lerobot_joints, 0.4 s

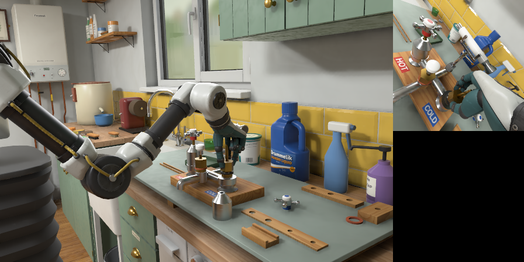R joints 34 10 94 20 -92 -14, 579 -259 152, 0 -1 -100, 95 30 0, 27, tips 17 26 124, 24 68 125, 5 68 125, -10 43 56, -22 42 51. Torso joints 455. Base. Camera -68 -944 416, 61 77 -18, 78 -63 -4
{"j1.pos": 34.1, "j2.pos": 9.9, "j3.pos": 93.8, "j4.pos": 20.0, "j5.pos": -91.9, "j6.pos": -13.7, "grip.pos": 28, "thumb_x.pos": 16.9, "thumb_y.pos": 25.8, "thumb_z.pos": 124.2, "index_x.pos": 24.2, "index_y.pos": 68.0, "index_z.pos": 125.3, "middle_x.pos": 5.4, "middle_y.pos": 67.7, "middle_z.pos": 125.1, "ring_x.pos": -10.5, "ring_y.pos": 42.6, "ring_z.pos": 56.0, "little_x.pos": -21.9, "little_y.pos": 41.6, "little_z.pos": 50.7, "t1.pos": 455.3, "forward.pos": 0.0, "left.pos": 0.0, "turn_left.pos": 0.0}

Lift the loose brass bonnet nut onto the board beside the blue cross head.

{"j1.pos": 34.9, "j2.pos": 11.0, "j3.pos": 94.0, "j4.pos": 22.7, "j5.pos": -92.8, "j6.pos": -14.5, "grip.pos": 13, "thumb_x.pos": 14.5, "thumb_y.pos": 47.8, "thumb_z.pos": 117.2, "index_x.pos": 22.4, "index_y.pos": 57.2, "index_z.pos": 122.1, "middle_x.pos": 6.4, "middle_y.pos": 57.8, "middle_z.pos": 121.2, "ring_x.pos": -10.7, "ring_y.pos": 42.8, "ring_z.pos": 55.8, "little_x.pos": -21.4, "little_y.pos": 41.7, "little_z.pos": 50.5, "t1.pos": 455.3, "forward.pos": 0.1, "left.pos": 0.1, "turn_left.pos": 0.0}
